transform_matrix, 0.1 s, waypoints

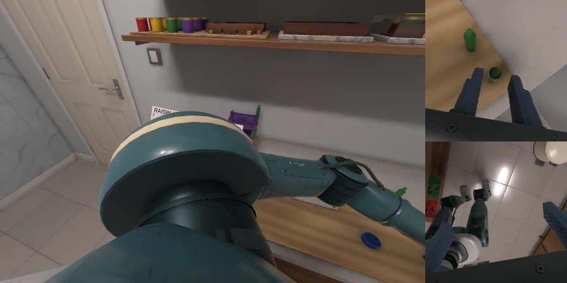R 284 -305 478, 0 0 -100, 0 -100 0, 110. L 657 39 97, 62 14 -77, 22 -98 0, 32. Base. Head 77 38. Camera 49 84 588, 18 77 -62, 97 -22 0
right matrix: 1.000 -0.001 0.000 0.284 -0.001 -1.000 0.000 -0.305 0.000 0.000 -1.000 0.478; gripper: 0.110
left matrix: 0.752 0.220 0.621 0.657 0.172 -0.976 0.137 0.039 0.636 0.004 -0.771 0.097; gripper: 0.032
base: 0.000 0.000 0.000
head: 1.346 0.664

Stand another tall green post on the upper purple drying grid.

left matrix: 0.750 0.224 0.622 0.659 0.176 -0.975 0.139 0.040 0.637 0.005 -0.771 0.094
base: 0.001 0.000 0.000
head: 1.344 0.664
